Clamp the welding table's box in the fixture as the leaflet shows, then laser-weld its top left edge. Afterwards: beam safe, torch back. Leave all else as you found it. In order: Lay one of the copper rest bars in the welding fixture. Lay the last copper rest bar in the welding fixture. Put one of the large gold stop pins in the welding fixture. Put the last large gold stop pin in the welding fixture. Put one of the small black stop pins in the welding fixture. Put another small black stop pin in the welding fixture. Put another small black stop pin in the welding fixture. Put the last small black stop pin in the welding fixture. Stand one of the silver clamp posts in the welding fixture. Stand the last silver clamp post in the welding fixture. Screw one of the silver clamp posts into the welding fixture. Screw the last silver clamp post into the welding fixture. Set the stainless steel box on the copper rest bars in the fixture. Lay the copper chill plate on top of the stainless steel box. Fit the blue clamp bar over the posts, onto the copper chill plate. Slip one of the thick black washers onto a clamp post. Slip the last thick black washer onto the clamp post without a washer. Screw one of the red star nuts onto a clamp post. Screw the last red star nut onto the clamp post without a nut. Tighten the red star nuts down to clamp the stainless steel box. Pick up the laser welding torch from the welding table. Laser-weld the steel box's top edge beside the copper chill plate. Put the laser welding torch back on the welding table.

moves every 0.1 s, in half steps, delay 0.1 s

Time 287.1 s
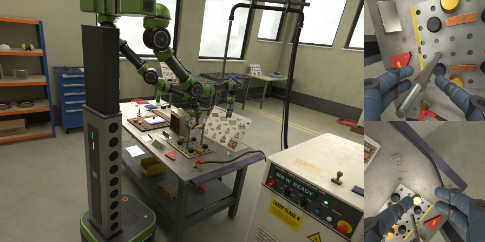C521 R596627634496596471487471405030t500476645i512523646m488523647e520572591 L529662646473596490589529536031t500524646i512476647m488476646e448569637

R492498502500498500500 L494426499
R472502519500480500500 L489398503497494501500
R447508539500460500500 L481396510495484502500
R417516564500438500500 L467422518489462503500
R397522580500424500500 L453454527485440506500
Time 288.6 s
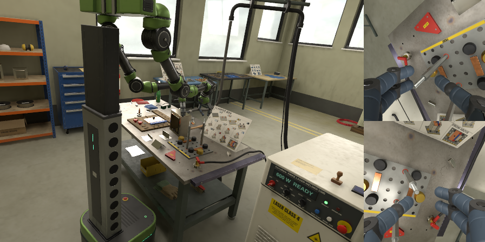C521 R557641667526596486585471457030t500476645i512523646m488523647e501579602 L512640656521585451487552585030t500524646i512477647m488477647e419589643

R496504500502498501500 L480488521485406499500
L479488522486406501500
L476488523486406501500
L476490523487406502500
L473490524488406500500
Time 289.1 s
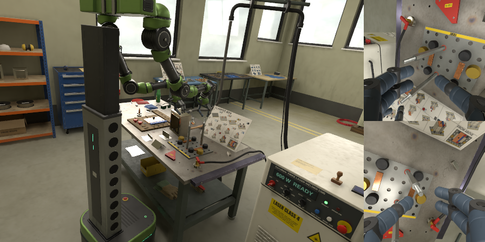C521 R557641667526596487586471458030t500476645i512523646m488523647e501579602 L508637661550580468438559552030t500524646i512477647m488477647e410593642

L474490522488406500500
L471490523490406501500
L471490520489406503500
L467490518489406503500
L467490518490404501500
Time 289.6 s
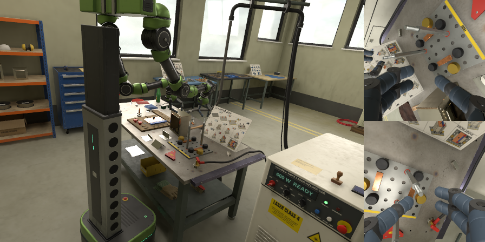C521 R557641668526596487586471458030t500476645i512523646m488523647e501579602 L503635667560580501420560496030t500524646i512477647m488477647e403596639

L465492517490404501500
L465492517490404501500
L465492517490406501500
L465492517490406501500
L464490519493406501500
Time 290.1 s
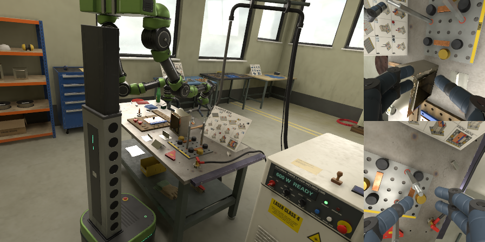C521 R557641668526596487586471458030t500476645i512523646m488523647e501579602 L496634672547582534442557442030t500524646i512477647m488477647e399596637

L463490521493404501500
L462492523491404500500
L464492524491404500500
L463490525492404498500
L462490527492404498500
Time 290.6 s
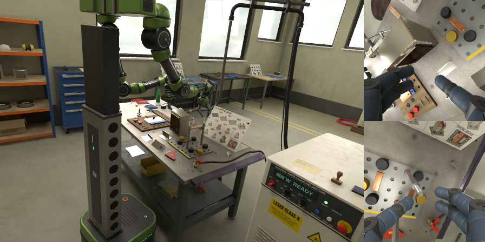C521 R557641668526596487586471458030t500476645i512523646m488523647e501579602 L488632677516584551493553415030t500524646i512477647m488477647e400596637

L460490528493404496500
L460490528493406496500
L462490527491406495500
L462490527491406495500
L464490528490406492500
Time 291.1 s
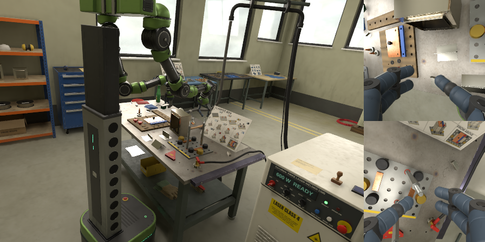C521 R557641668526596487586471458030t500476645i512523646m488523647e501579602 L480631683483588545551547428030t500524646i512477647m488477647e402596640

L467490527490406492500
L469490527490406492500
L474488527491406491500
L476488528490406490500
L480488528491406488500
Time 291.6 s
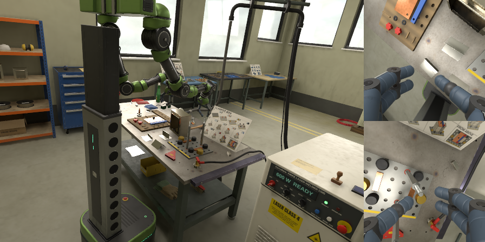C521 R557641668526596487586471458030t500476645i512523646m488523647e501579602 L473629688465592520589539475030t500524646i512477647m488477647e403595643

L485488531490406485500
L490488531490410485500
L494488528490422485500
L496490523492438489500
L499494513495462493500
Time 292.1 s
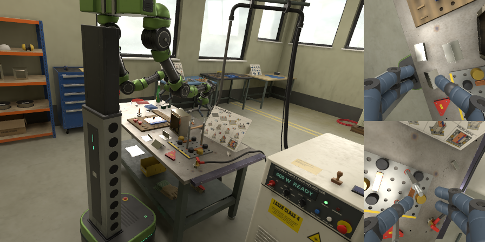C521 R557641668526596487586471458030t500476645i512523646m488523647e501579602 L472627694471595492591530529030t500524646i512477647m488477647e403594647

hold
hold
L498498499
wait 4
R501498498 L499500497
L500502496
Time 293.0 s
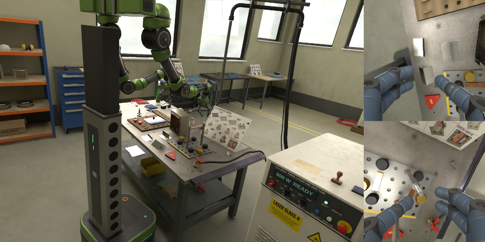C521 R557641668526596487586471458030t500476645i512523646m488523647e501579602 L472626695473596489589529536030t500524646i512477647m488477647e403594647

hold
L499500497
hold
hold
R496514500t500502500i500499500m500498500
R496530500499500497500t500507498i500494499m500494498
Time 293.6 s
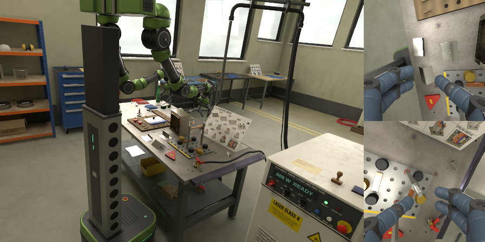C521 R558641668526596487586471458030t500476645i512523646m488523647e501579602 L472627695473596489589529536030t500524646i512477647m488477647e403594647

R496544500t500503499i500498499m500497499
R496550498t500508497i500493498m500494498
R498552499t500497501i500501501m500503501
R498554499m500503501
R498554499
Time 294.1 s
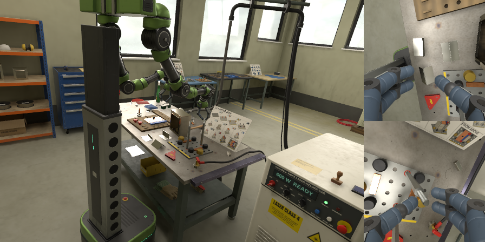C521 R557651668527595487586470458021t500481644i512519646m488519646e502578603 L472627695473596489589529536030t500524646i512477647m488477647e403594647

R496550498t500498501
R496534498i500501500
R497518496
hold
hold
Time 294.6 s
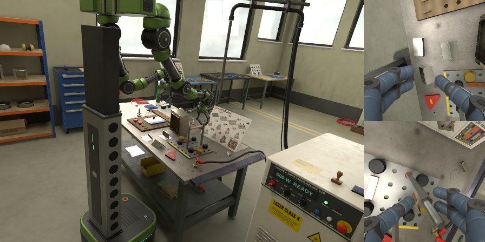C521 R557660668527595487586470458027t500477645i512521647m488521646e503576605 L472627695473596489589529536030t500524646i512477647m488477647e403594647

hold
Rt500504500i500496500m500497500
R498498499500502500500t500505500i500495500m500496500
Rt500505500i500495500m500496500
R498498499500504500500t500505500i500495500m500496500
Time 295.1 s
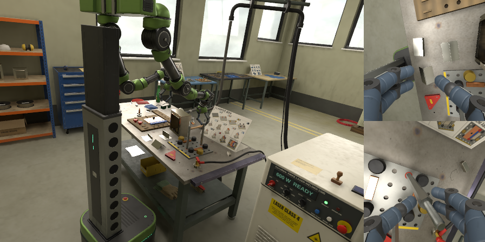C521 R557660668527595487585470457019t500481645i512517647m488518646e503576605 L472627695473596489589529536030t500524646i512477647m488477647e403594647

Rt500505500i500495500m500496500
R498496499500504500500t500505500i500495500m500496500
R498496499500510500500t500499500i500495500m500496500
R500496500500522500500i500495500m500501500
R500498500500556500500i500495500m500501500
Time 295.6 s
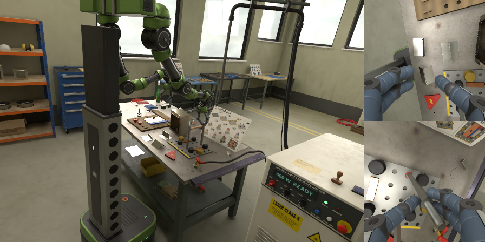C521 R557660668526595485583470452013t500483646i512511647m488515647e503576605 L472627695473596489589529536030t500524646i512477647m488477647e403594647

R502498501500590500500t500501500i500499500m500499500
R503498504501616498500t500513495i500492496m500490496
R504498502503626499500t500523489i500484492m500481493
R504498502503628499500t500532481i500477487m500475488
R504496500503622499500t500530482
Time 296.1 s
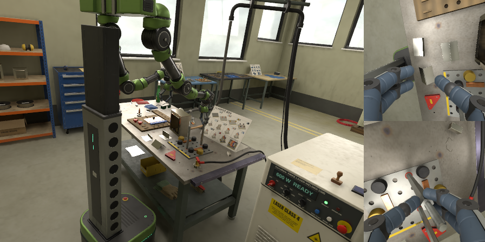C521 R558660669508596472526470408002t500489643i512500643m488514647e504575605 L472627695473596489589529536030t500524646i512477647m488477647e403594647

R501498498501588498500t500527484i500489494m500471485
R497496496501548498500t500524486i500491494
Rt500523487
hold
hold
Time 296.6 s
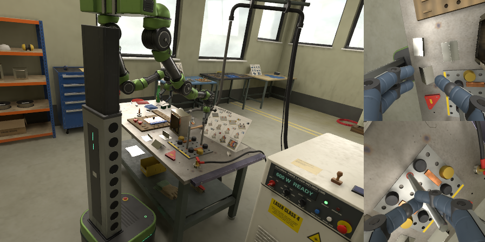C521 R559660669497596471489471405000t500490642i512495640m488515647e504575605 L472627695473596489589529536030t500524646i512477647m488477647e403594647

Rt500518491i500493496m500476489
Rt500506497i500498499m500491497
Rt500499500i500501500m500501500
Rt500498500i500502500m500502500
Rt500497500i500504500m500503500
Rt500497500i500505501m500503500
Rt500491501i500523504m500507499
Rt500492502i500530506m500504499
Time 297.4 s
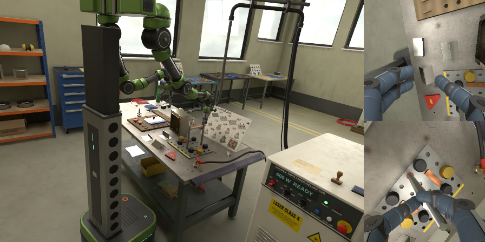C521 R559659669497596471489471405010t500484643i512500640m488521648e504575605 L472627695473596489589529536030t500524646i512477647m488477647e403594647

Rt500493502i500533506
Ri500529505
Rt500498501i500509502
Ri500495501
Rt500499500i500490500
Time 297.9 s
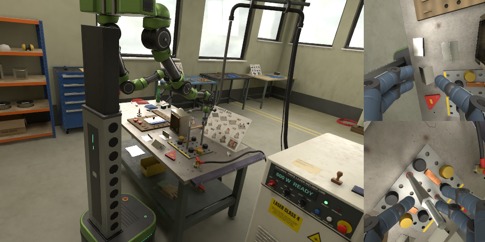C521 R558660668497596471489471405033t500477645i512531647m488523647e503576605 L472627695473596489589529536030t500524646i512477647m488477647e403594647

hold
R498494499
R499474497
R497450496
R497432496
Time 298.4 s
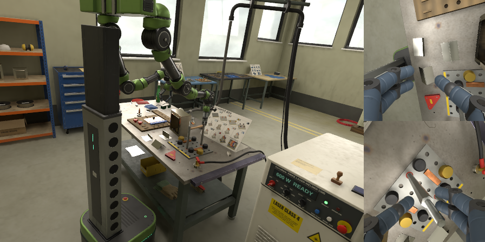C521 R558656668497596471489471405030t500476645i512523647m488523647e503577604 L472627695473596489589529536030t500524646i512477647m488477647e403594647

R496426498
R496426498
R498428499
R498450499
R498472499
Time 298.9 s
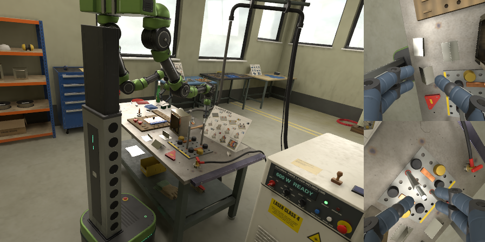C521 R558642668497596471489471405030t500476645i512523647m488523647e501579602 L472627695473596489589529536030t500524646i512477647m488477647e403594647

hold
hold
hold
R496502498500484500500m500499500
R496504498500470500500t500504499i500497499m500496499
R495506497500458500500t500500501i500499500m500499500
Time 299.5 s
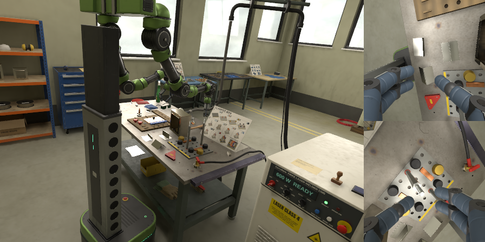C521 R558641668498596471493471405030t500476645i512523647m488523647e501579602 L472627695473596489589529536030t500524646i512477647m488477647e403594647

R495506497500454500500t500505499i500496499m500496499
R495506497500454500500t500499500i500499500m500501500
R495506497500454500500t500499500m500501500
R495506497500454500500i500501501
R495506497500454500500
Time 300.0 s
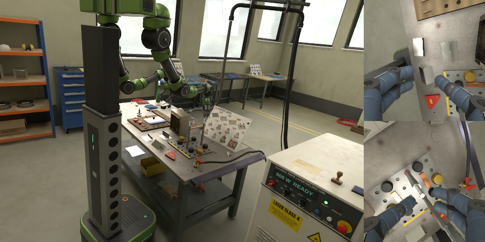C521 R558643668508596472524471408026t500478645i512521646m488521646e501579602 L472627695473596489589529536030t500524646i512477647m488477647e403594647

R495506497500454500500
R496510498500458500500
R496520498500464500500
R496532498500474500500
R496544498
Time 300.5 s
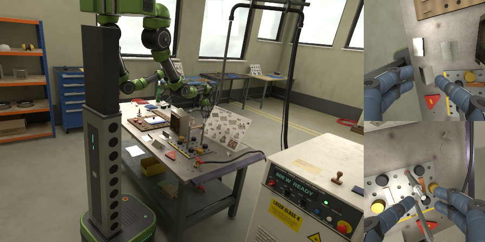C521 R557646668516596475551470419027t500477645i512522647m488521646e501579602 L472627695473596489589529536030t500524646i512477647m488477647e403594647

R497556496
R499562497500498500500
R499560497
R498542499
hold
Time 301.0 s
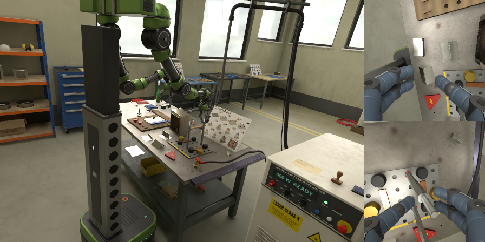C521 R558658668517595476555470422027t500477645i512522647m488521646e503576605 L472627695473596489589529536030t500524646i512477647m488477647e403594647

hold
hold
hold
R499498497500502500500t500504500i500494500m500496500
hold
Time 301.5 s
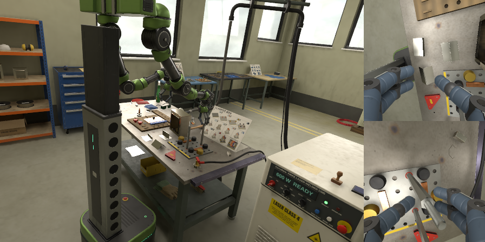C521 R557660668517596476555470422027t500478645i512522647m488521646e503576605 L472627695473596489589529536030t500524646i512477647m488477647e403594647

Rt500504500i500494499m500495500
R498498499500502500500t500504500i500494499m500495500
R496496498500504500500t500504500i500495500m500496500
R496496498500506500500t500504500i500496500m500495500
R498498499500510500500t500505500i500496500m500495500
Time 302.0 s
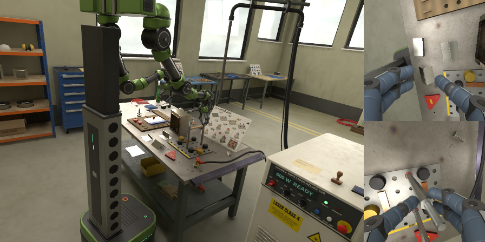C521 R558660668517595475553470421013t500484645i512513647m488515647e503576605 L472627695473596489589529536030t500524646i512477647m488477647e403594647

R498498499500518500500t500499500i500495500m500495500
R500498500500536500500t500499500i500495500m500501500
R500498500500552500500i500494500
R502498501501564498500t500501499i500498499m500498499
R500498500501568498500t500514495i500490495m500488496
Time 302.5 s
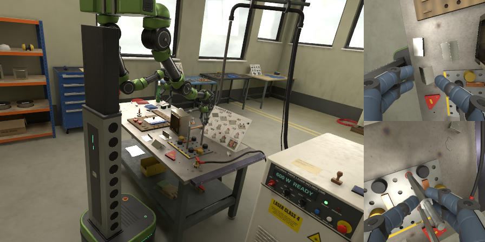C521 R558660668511595472534470411011t500483646i512509648m488514647e504575605 L472627695473596489589529536030t500524646i512477647m488477647e403594647

R501498498501570498500t500525488i500481490m500478491
R499498497502570501500t500532481i500476486m500472486
R499498497502570501500i500481489m500471485
R497496496500566500500t500527483i500494497m500468482
R497496496501548498500t500525485i500491495m500468483
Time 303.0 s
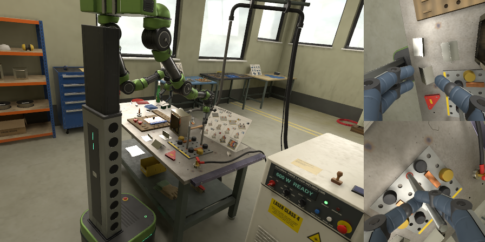C521 R559660668496596471487471405000t500490643i512495640m488515648e504575605 L472627695473596489589529536030t500524646i512477647m488477647e403594647

Rt500525486
hold
hold
hold
Rt500513494i500495498m500482493
Rt500499500i500499500m500499500
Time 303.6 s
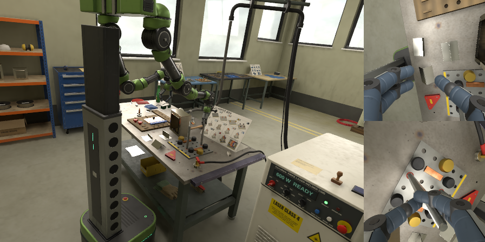C521 R559660668492596472472471408000t500488643i512494640m488516649e503576605 L472627695473596489589529536030t500524646i512477647m488477647e403594647

Rt500499500i500502500m500501500
Rt500498500i500503500m500502500
Rt500497500i500505500m500503499
Rt500492500i500517503m500507498
Rt500482501i500530505m500514498
Rt500475502i500550506m500520499
Rt500472502i500561503m500524500
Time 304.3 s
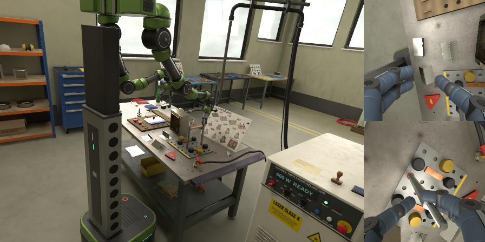C521 R559659669492596473472471408036t500470645i512516643m488530647e504576605 L472627695473596489589529536030t500524646i512477647m488477647e403594647

Rt500471501i500557498m500525500
Rt500472500i500529499m500526500
Rt500478500i500512501m500525499
Rt500486499i500504503
hold
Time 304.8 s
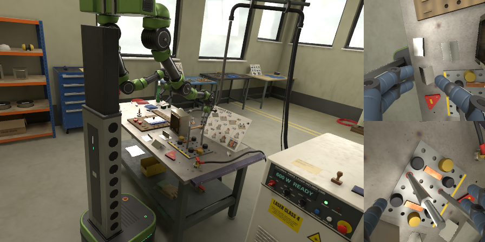C521 R558660668492596472472471408121t500431646i512570645m488567647e503576605 L472627695473596489589529536030t500524646i512477647m488477647e403594647

hold
Ri500499501m500501500
hold
hold
R498478499
R496446498
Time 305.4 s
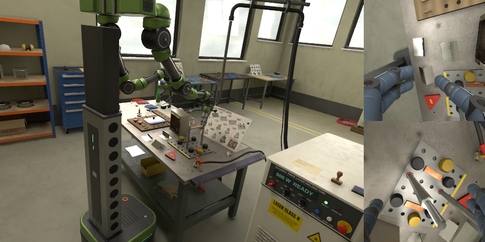C521 R558660668492596472472471408124t500429645i512570647m488570646e503576604 L472627695473596489589529536030t500524646i512477647m488477647e403594647

R496412498498498499500
R491390495496494498500
R486398492489480494500
R477426488479460488500
R471458486468442483500
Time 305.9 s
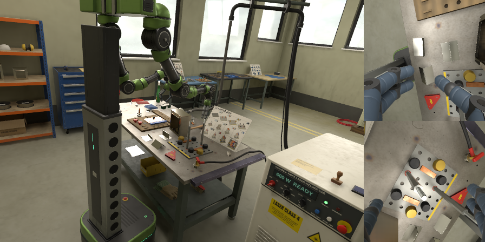C521 R557642668496595469477469408124t500429645i512570647m488570646e499580602 L472627695473596489589529536030t500524646i512477647m488477647e403594647

R467474484464430478500
R467482484461424476500
R470482484459422475500
R474482486458422477500
R474482488458422477500
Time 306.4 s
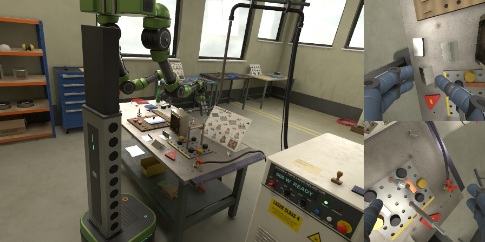C521 R552636664532582453517446418124t500429645i512570647m488570646e490583602 L472627695473596489589529536030t500524646i512477647m488477647e403594647

R477482492458422477500
R476482494458422477500
R477480496455422478500
R475480495455422478500
R474482497453424477500
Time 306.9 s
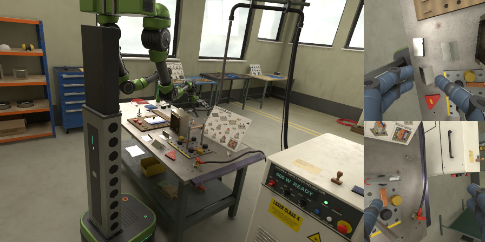C521 R549632663570559460543421457124t500429645i512570647m488570646e480588598 L472627695473596489589529536030t500524646i512477647m488477647e403594647

R474482497453424477500
R473482499451426478500
R471480498451426478500
R470482497450428475500
R469482494448428474500
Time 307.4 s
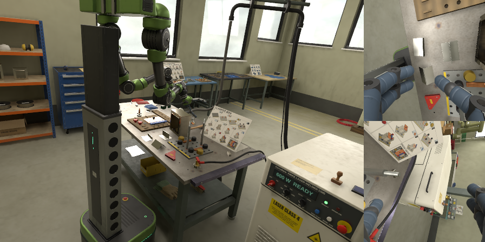C521 R544628664592537489538408511124t500429645i512570647m488570646e472594588 L472627695473596489589529536030t500524646i512477647m488477647e404594647

R469484494446430473500
R467482493446430473500
R468482492446432470500
R466482491446434470500
R466482488445434467500
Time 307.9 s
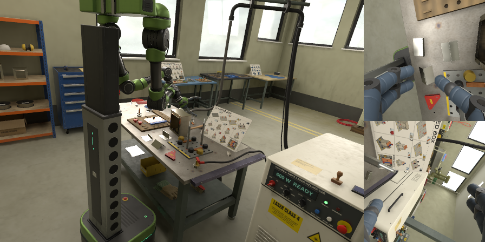C521 R537624664594522528502418557124t500429645i512570647m488570646e466598572 L472627695473596489589529536030t500524646i512477647m488477647e404594647

R465482490444436465500
R466480488442436464500
R463480489443438462500
R462480491443440462500
R460480490442440459500
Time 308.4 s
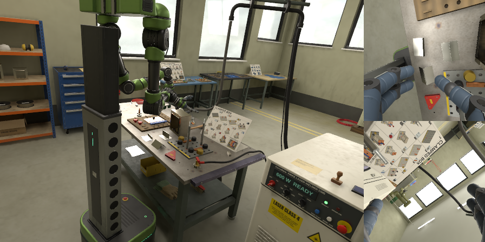C521 R530620663577519560454452574124t500429645i512570647m488570646e462599555 L472627695473596489589529536030t500524646i512477647m488477647e404594647

R461480492443442458500
R458482493444442456500
R457482495445442454500
R456482497445444451500
R455482498446444450500
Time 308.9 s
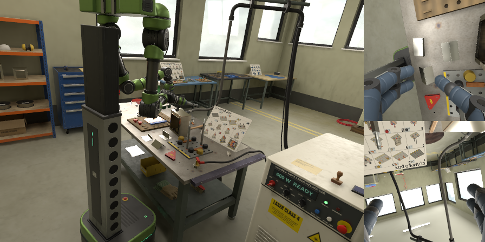C521 R521616662554528579417501556124t500429645i512570647m488570646e460597542 L472627695473596489589529536030t500524646i512477647m488477647e404594647

R454482500446446448500
R455482503449446447500
R455482503451448444500
R457482504453450440500
R460480503454450438500
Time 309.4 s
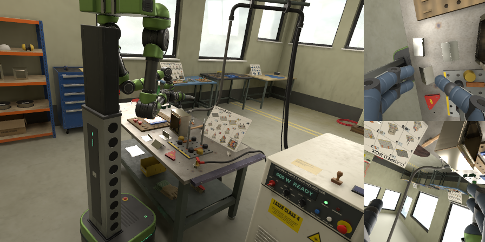C521 R511613663535543583413549512124t500429645i512570647m488570646e458595534 L472627695473596489589529536030t500524646i512477647m488477647e404594648

R464480503459456441500
R470482502467462448500
R479486500478474461500
R488492500489484478500
hold
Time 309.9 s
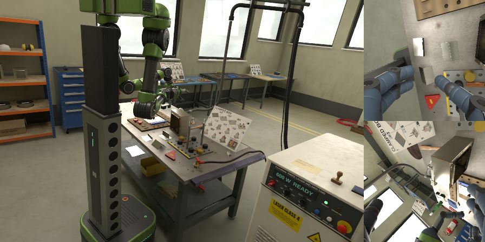C521 R505610663531552580439575474124t500429645i512570647m488570646e456594530 L472627695473596489589529536030t500524646i512477647m488477647e404594648

hold
hold
L498500499
R496504498 L498504499
R496514498e500516500 L498514499e500516500
R496528498e500530500 L498528499e500530500
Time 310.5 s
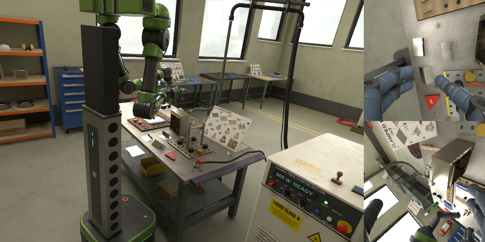C521 R505610664530552580441576473124t500429645i512570647m488570646e456594530 L472627695473596489589529536030t500524646i512477647m488477647e404594647

R498542499e500546500 L498542499e500546500
R498552499e500552500 L498552499e498552499
R498564499e499554502 L498564499e496554498
R499562497e500554500 L498562499e496554498
R499556497e500554500 L498556499e498554499
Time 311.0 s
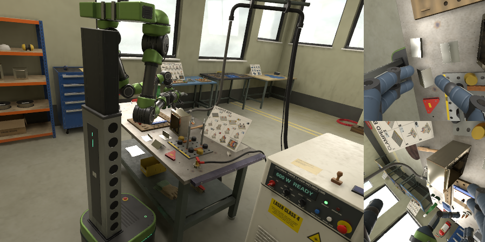C521 R505621664530552580441576473124t500429645i512570647m488570646e456605530 L472638695473596489589529536030t500524646i512477647m488477647e403605647

R499550497e500554500 L498550499e500554500
R498552499e499554502 L499552497e500554500
R498554499e501554503 L499554497e500554500
R498554499e501554503 L498554499e500554500
R498552499e500554500 L498552499e500554500
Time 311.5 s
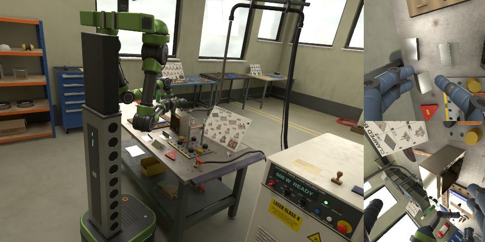C521 R505632663530552580441576473124t500429645i512570647m488570646e456616530 L472649695473596489589529536030t500524646i512477647m488477647e403616647

R498552499e500554500 L498552499e500554500
R498552499e500554500 L498552499e500554500
R498552499e500554500 L498552499e500554500
R498552499e500554500 L498550499e500554500
R498552499e500554500 L498552499e500554500
